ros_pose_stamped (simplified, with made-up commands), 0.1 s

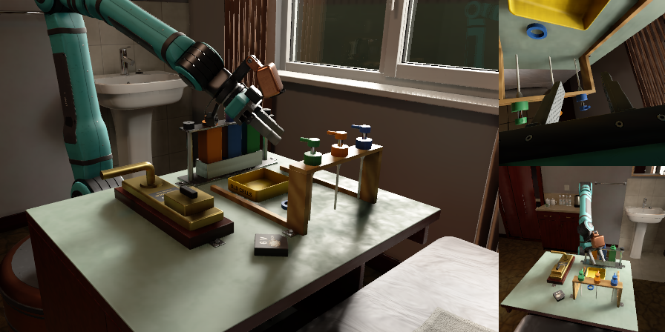R 631 171 139, 62 45 -64, -59 81 1, 53. Camera 1263 -513 386, -68 65 -33, 69 73 1
pose: {position: {x: 0.6305, y: 0.1707, z: 0.1387}, orientation: {x: -0.279, y: 0.862, z: 0.134, w: 0.402}}
gripper: {position: 0.0530}

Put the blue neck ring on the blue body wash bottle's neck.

pose: {position: {x: 0.6702, y: 0.1525, z: 0.0910}, orientation: {x: -0.284, y: 0.861, z: 0.131, w: 0.401}}
